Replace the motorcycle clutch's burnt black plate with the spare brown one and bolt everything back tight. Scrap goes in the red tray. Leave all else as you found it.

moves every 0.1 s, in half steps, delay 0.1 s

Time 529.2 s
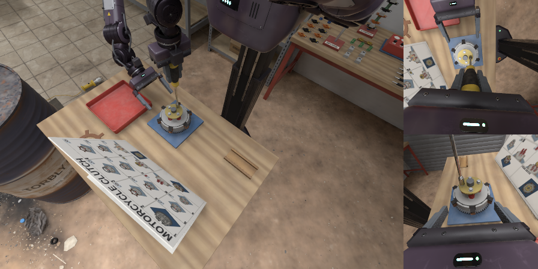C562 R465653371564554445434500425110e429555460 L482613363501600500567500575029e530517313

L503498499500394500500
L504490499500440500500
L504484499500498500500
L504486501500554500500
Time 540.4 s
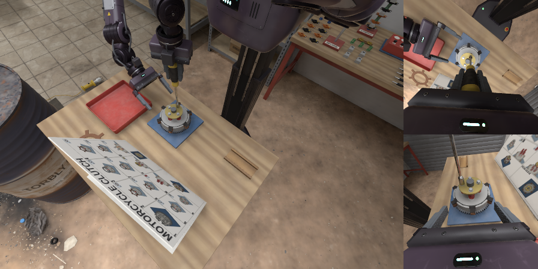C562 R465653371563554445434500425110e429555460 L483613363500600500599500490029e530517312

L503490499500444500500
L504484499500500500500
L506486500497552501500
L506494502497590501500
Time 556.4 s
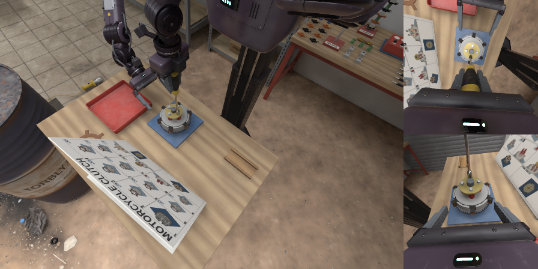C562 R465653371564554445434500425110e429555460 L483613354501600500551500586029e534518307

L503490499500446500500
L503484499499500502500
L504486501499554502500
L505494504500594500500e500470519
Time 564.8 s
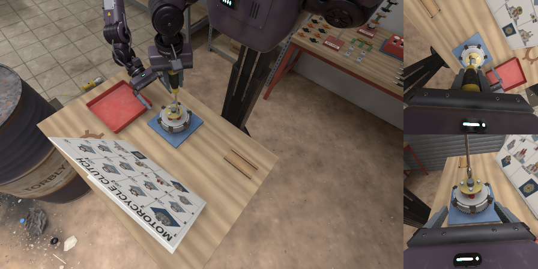C562 R465653371563554445434500425110e429555460 L483611353500600502400500503029e539490331

L501500503499608502500
L503502503499568502500
L504502501
L504506499
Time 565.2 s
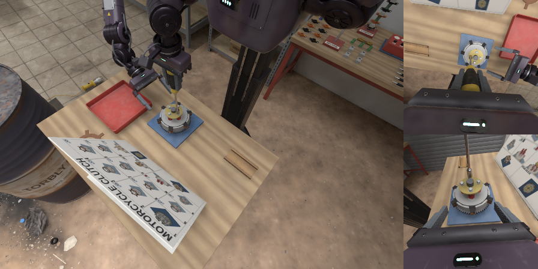C562 R465653371564554445434500425110e429555460 L483611353500600502420499560029e539489333

L503508499500500500500
hold
hold
hold
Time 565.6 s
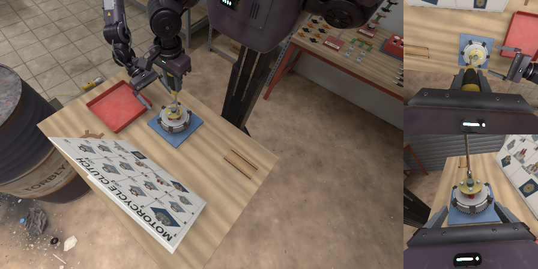C562 R465653371563554445434500425110e429555460 L483613353501600502421499561029e538490334

L504498499499452502500
L506498500499402502500
L505498497500384500500
L505498497502384501500
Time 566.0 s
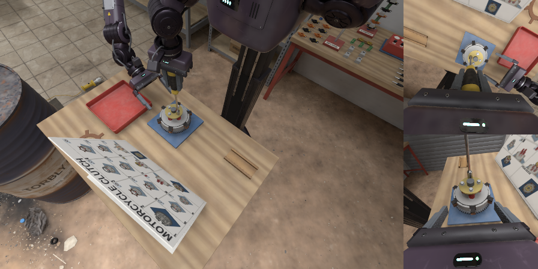C562 R465653371563554445434500425110e429555460 L483613353499600501402499518029e538493327

L504498499502384501500
L506498502500386500500
L505498504500386500500e494526473
L505498504499384502500
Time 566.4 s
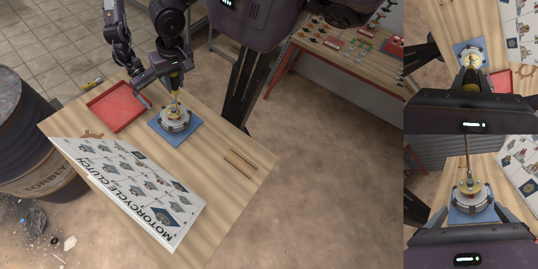C562 R465653371563554445434500425110e429555460 L484613353499600501417500445029e538498320

L503498503501384503500
L502498501501382503500
L501498503502384501500e494528479
L501498503499384502500
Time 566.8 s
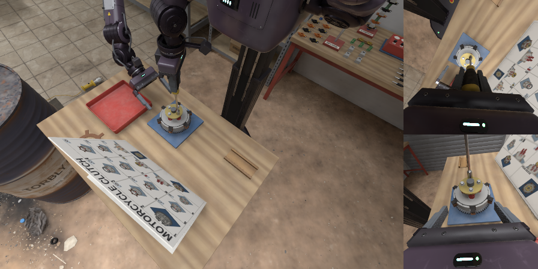C562 R465653371563554445434500425110e429555460 L484613354498600500490500400029e537504314

L501498503499384502500
L501498503499384502500
L500498500499384502500e490528491
L500500500500384500500
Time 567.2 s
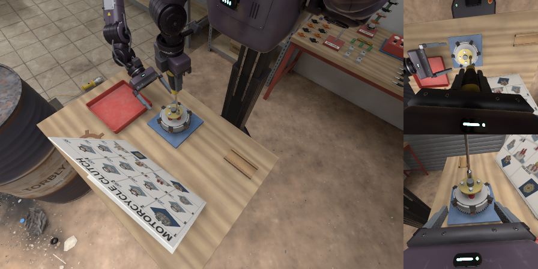C562 R465653371563554445434500425110e429555460 L484613354499600499571500429029e536511310

L500500500500384500500
L502500501499384502500e492526491
L502498501499384502500e496504501
L500498500500384500500e495502503
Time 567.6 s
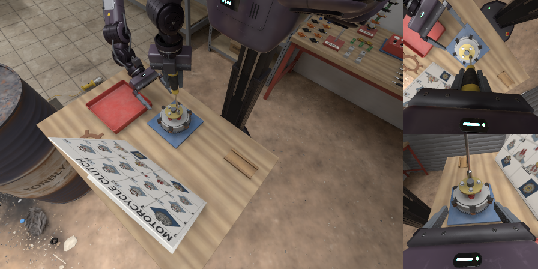C562 R465653371563554445434500425110e429555460 L483613354500600499599500510029e534517308

L500498500500384500500e496498505
L503498499499384502500e500502500
L503498499499384502500e502496501
L501498498499394502500
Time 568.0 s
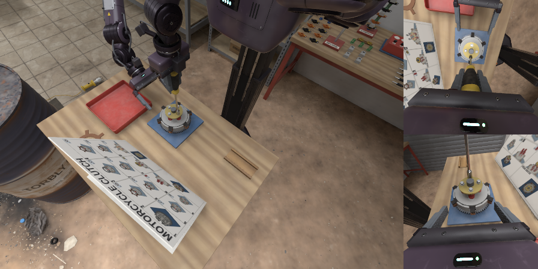C562 R465653371564554445434500425110e429555460 L483613354501600500555500583029e534517308

L503490499499442502500
L503484499499498502500e503488503
L502486501499554502500e502474513
L505494504500596500500e500472519
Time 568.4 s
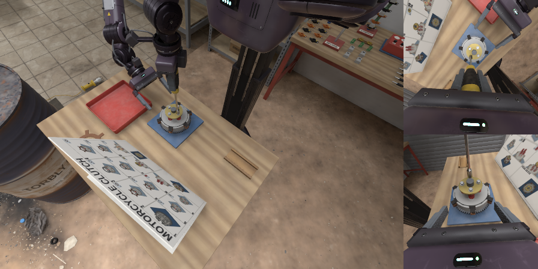C562 R465653371563554445434500425110e429555460 L482611354501600500520500598029e535515308

L505498504500612500500
L506498502500612500500
L506498500498614499500
L506498502499614502500
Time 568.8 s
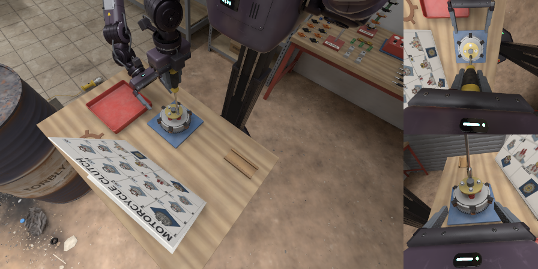C562 R465653371563554445434500425110e429555460 L483611354501600499580500560029e535511311

L506498500499614502500
L506498500500614500500
L506500500498614499500e503470524
L504498499500614500500
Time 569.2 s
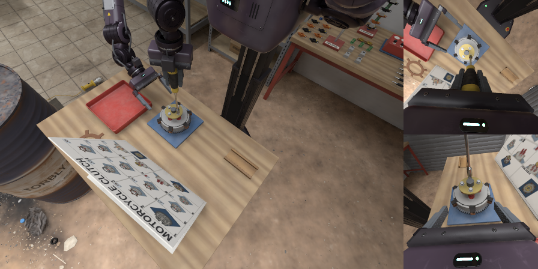C562 R465653371563554445434500425110e429555460 L483611354499600499594500467029e537503316

L504498499500614500500
L505498497499614502500e507472525
L505498497499614502500
L503498499500614500500
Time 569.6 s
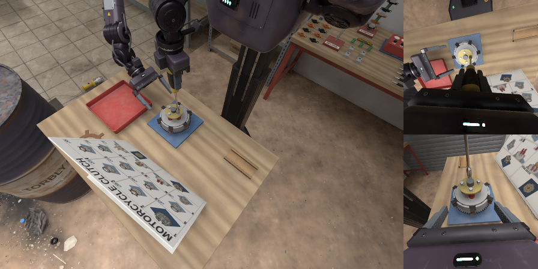C562 R465653371564554445434500425110e429555460 L484611354498600499545500411029e538498319

L503498499500616500500e502476532
L503498497500614500500
L503498497499614502500
L503498499500614500500e501480536
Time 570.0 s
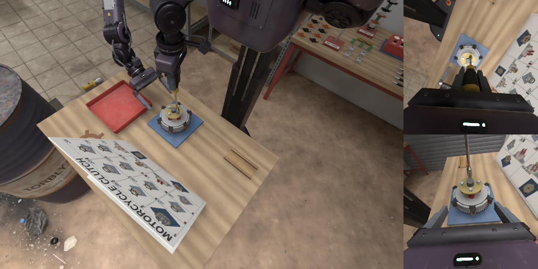C562 R465653371563554445434500425110e429555460 L484611353498600501451500413029e540492327

L503498499500614500500e498486533
L500498500500614500500e496496518
L500498500500614500500e495504503
L500498500499614502500e493508496
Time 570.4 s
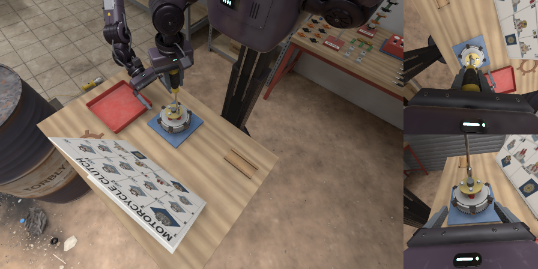C562 R465653371563554445434500425110e429555460 L483611353499600502404500471029e540489332

L500498500499616502500e492506498
L502500501500608500500
L504502501500566500500
L504502501
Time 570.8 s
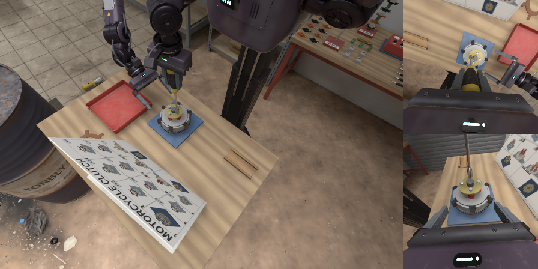C562 R465653371563554445434500425110e429555460 L483611353500600502415499553029e539490332

L504506501500504500500
L504508499
L503504499
hold
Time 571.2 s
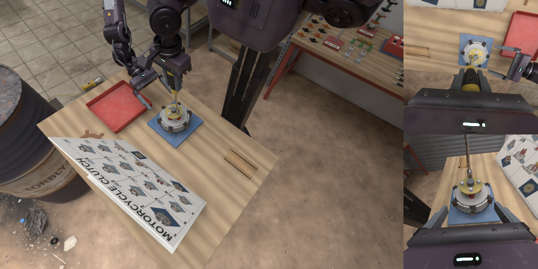C562 R465653371563554445434500425110e429555460 L483613353501600502421499561029e538490333

hold
L504498499497452501500
L504498499498406499500
L505498497500390500500
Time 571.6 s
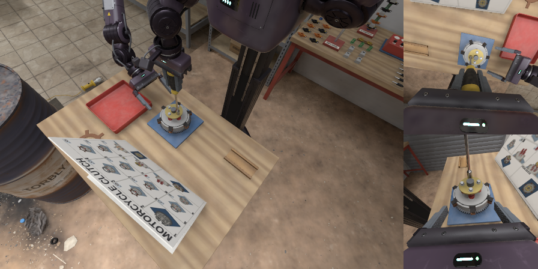C562 R465653371563554445434500425110e429555460 L483613353500600501408500540029e538492330

L507498498502388501500
L506498500502388501500
L506498502500390500500
L506498502500388500500e496524473
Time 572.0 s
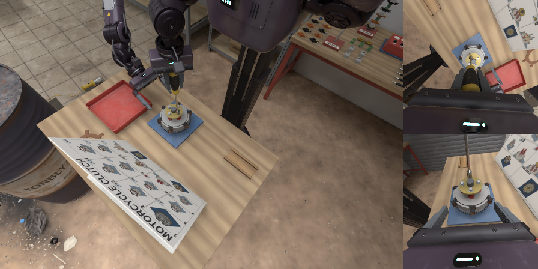C562 R465653371563554445434500425110e429555460 L484613353499600502405500467029e539496322

L505498504500388500500
L503498503500388500500
L503498503502388501500
L504498501501388503500e494528479
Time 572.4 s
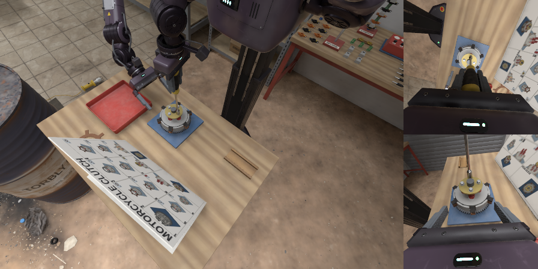C562 R465653371563554445434500425110e429555460 L484613354498600500472500404029e537504315

L503498503499390502500
L501498503500388500500
L501498503500388500500e492528485
L501498503500388500500
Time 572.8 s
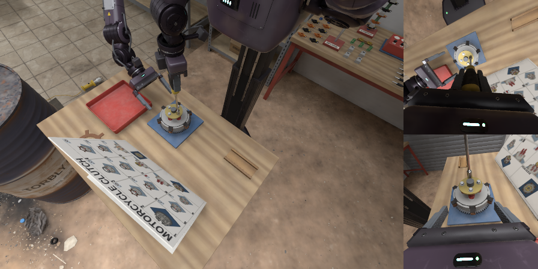C562 R465653371563554445434500425110e429555460 L484612354499600499554500416029e536509311

L502498501499388502500
L502498501499388502500e490528491
L500498500500388500500
L500500500500388500500e492514499
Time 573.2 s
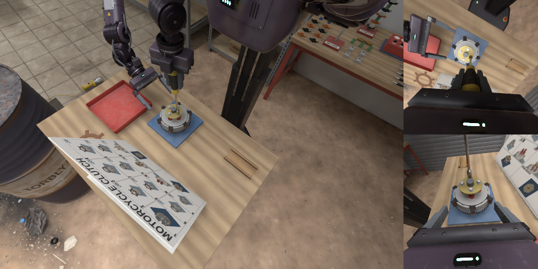C562 R465653371563554445434500425110e429555460 L483612354499600499599500485029e534516308

L500498500500398500500e494500506
L502490501500444500500
L504484501497498501500
L506486500499552502500
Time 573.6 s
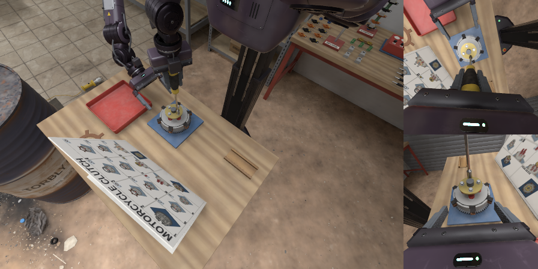C562 R465653371563554445434500425110e429555460 L483611354501600499592500540029e534515309

L506494502500592500500e506472514
L506498500500608500500
L506498500500610500500e503482509
L504498499499608502500
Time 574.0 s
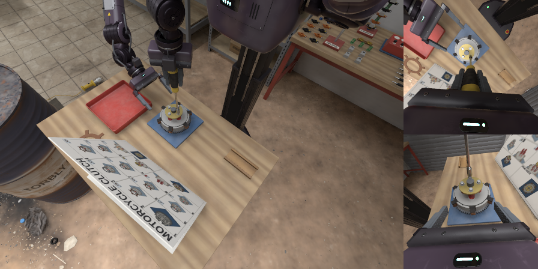C562 R465653371564554445434500425110e429555460 L483610354500600499599500483029e536510311

L505500497499608502500
L505498497500610500500
L504498499500610500500e507472519
L504498499499610502500
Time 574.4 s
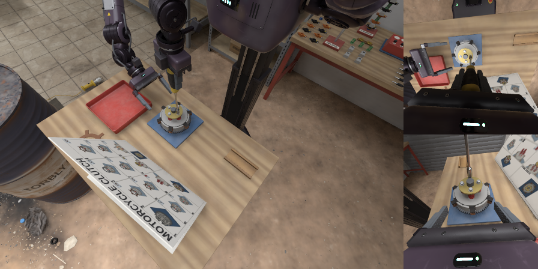C562 R465653371563554445434500425110e429555460 L484610354498600499554500416029e537506312

L504498499499610502500
L505498497500610500500
L503498497500608500500e502474528
L501498498500608500500
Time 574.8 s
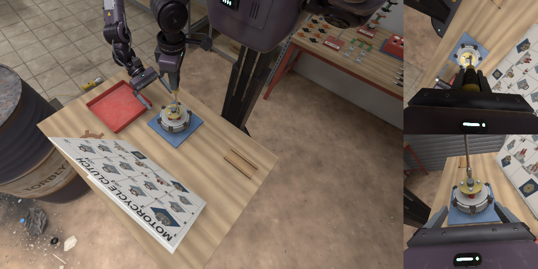C562 R465653371563554445434500425110e429555460 L484610354498600501474500404029e539500316

L501498498499610502500
L501498498499610502500
L501498498500610500500e498478539
L500498500500610500500
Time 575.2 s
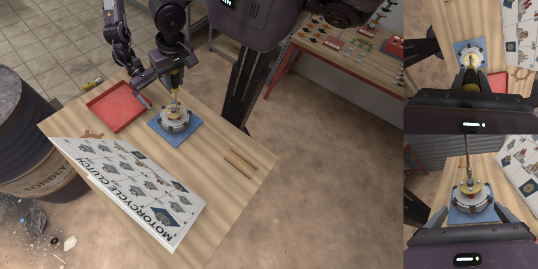C562 R465653371564554445434500425110e429555460 L483611353499600502407499464029e540493325

L502498501499610502500
L502498501499610502500
L502500501500602500500e492490531
L502502501498564499500
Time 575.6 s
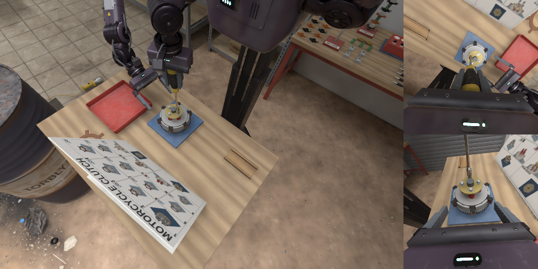C562 R465653371563554445434500425110e429555460 L483611353500600502411499545029e539489333

L502502501
L502506501
L504508499
L504504499500500500500
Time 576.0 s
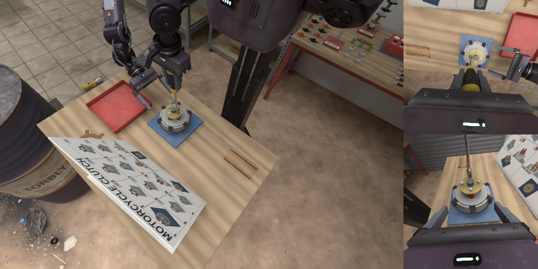C562 R465653371563554445434500425110e429555460 L483612353501600502421500561029e538490334

hold
hold
L504498499500454500500
L504498499500406500500
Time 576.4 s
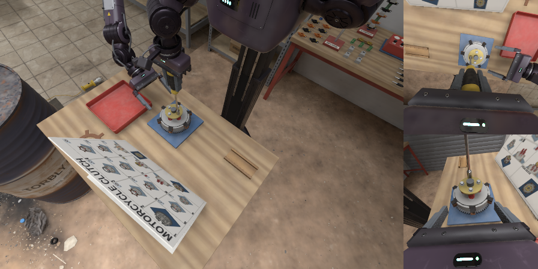C562 R465653371563554445434500425110e429555460 L483612353501600502418499557029e538491332

L507498498500390500500
L507498498502388501500
L506498500502388501500
L506498502500390500500
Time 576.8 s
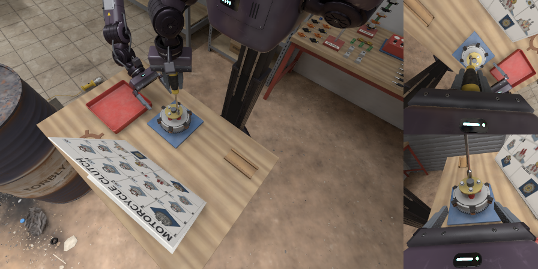C562 R465653371563554445434500425110e429555460 L483612353499600502403499477029e539496322

L503498503500390500500
L503498503500388500500e495526475
L503498503502388501500
L504498501501388503500
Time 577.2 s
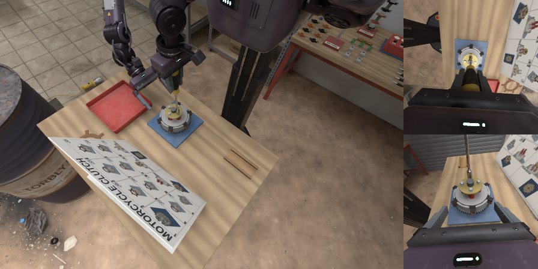C562 R465653371563554445434500425110e429555460 L484612353499600501452500412029e538502316

L503498503501388503500e492528480
L501498503500388500500
L501498503500388500500
L501498503499390502500
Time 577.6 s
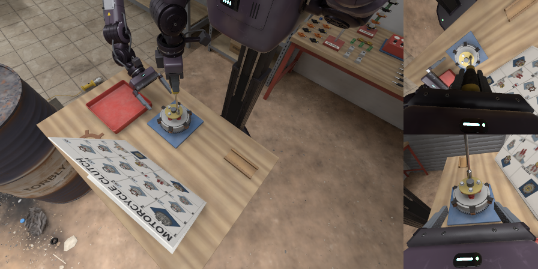C562 R465653371563554445434500425110e429555460 L484612354499600500535500406029e536508312

L502498501499390502500e491528489
L500500500500388500500
L500500500500388500500
L502498501499390502500e492526493
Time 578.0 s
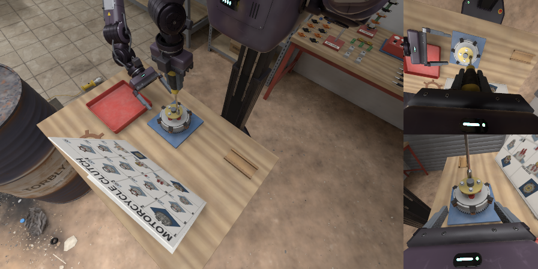C562 R465653371563554445434500425110e429555460 L483612354500600499593500464029e535515308

L502498501500388500500e494512500
L500498500500398500500e494500506
L502490501498444499500
L504484501497498501500
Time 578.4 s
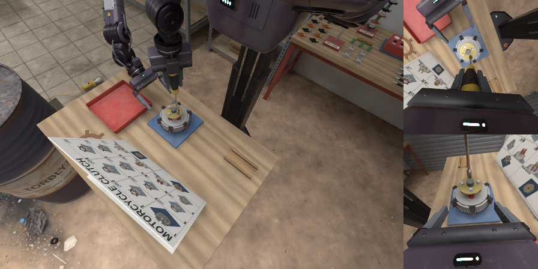C562 R465653371563554445434500425110e429555460 L483612354501600500594500534029e534516308

L506486500497552501500
L506494500500592500500e506472513
L506498500500608500500
L504498501500610500500
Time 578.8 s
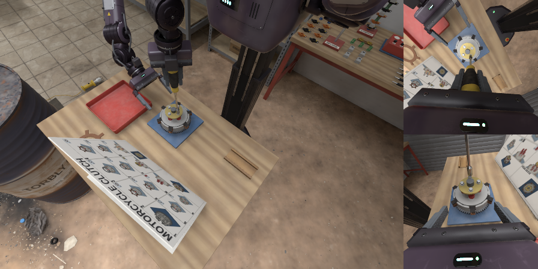C562 R465653371564554445434500425110e429555460 L483610354500600499600500493029e536510311

L504498499500608500500
L507498498499608502500
L507498498499610502500
L505498497500610500500
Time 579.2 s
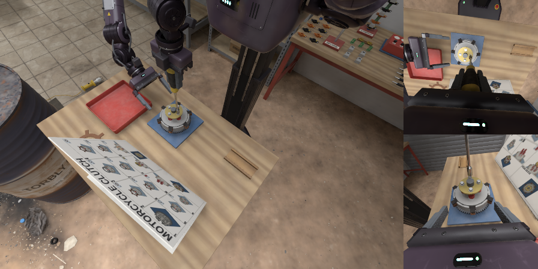C562 R465653371564554445434500425110e429555460 L484610354499600499570500429029e537506312

L503500499500610500500
L503500499500610500500
L503498499500610500500e505472525
L503498497500608500500
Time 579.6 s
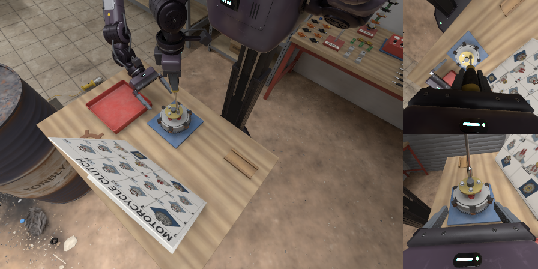C562 R465653371563554445434500425110e429555460 L484610354498600500483500401029e539500317

L503498499499608502500
L503498499499610502500
L503498499500610500500e499476535
L501498498500610500500
